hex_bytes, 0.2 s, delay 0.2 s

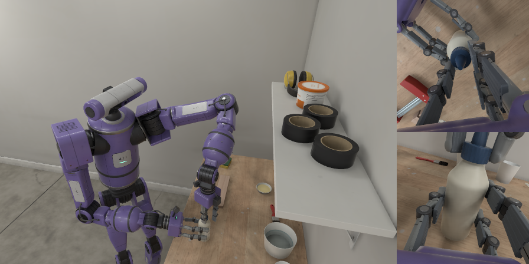R 29 997 814, 99 14 -6, -6 0 -100, 53. L 43 912 804, 0 100 0, 65 0 76, 29. Camera 1064, 0 50 87, 100 0 0

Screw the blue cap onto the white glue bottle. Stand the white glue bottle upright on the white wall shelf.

800801800800800800A668027F68018027FF928D74
